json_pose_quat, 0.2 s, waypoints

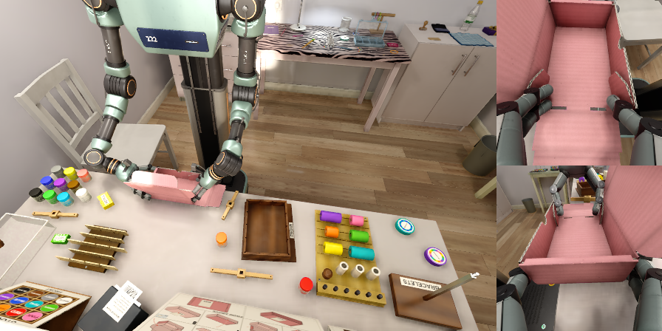R 361 -102 25, 0 90 -44, 100 -1 0, 119, tips 0 -69 145, 12 68 146, -12 66 147. L 363 73 33, -2 -64 -77, -100 3 0, 75, tips 0 47 146, 12 -44 147, -12 -46 147. Base. Camera 905 373 817, -66 -10 -74, -16 99 1
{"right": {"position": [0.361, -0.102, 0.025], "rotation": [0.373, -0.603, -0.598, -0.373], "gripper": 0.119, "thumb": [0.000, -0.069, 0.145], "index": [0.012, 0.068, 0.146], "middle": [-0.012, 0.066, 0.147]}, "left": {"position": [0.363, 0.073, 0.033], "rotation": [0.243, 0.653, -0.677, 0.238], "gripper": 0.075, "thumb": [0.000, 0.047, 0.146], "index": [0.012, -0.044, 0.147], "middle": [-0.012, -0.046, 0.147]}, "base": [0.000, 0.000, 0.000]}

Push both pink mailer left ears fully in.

{"right": {"position": [0.361, -0.095, 0.025], "rotation": [0.374, -0.601, -0.598, -0.376], "gripper": 0.104, "thumb": [0.000, -0.044, 0.149], "index": [0.012, 0.045, 0.151], "middle": [-0.012, 0.048, 0.150]}, "left": {"position": [0.363, 0.068, 0.036], "rotation": [0.244, 0.654, -0.675, 0.239], "gripper": 0.089, "thumb": [0.000, 0.050, 0.145], "index": [0.012, -0.051, 0.146], "middle": [-0.012, -0.042, 0.147]}}
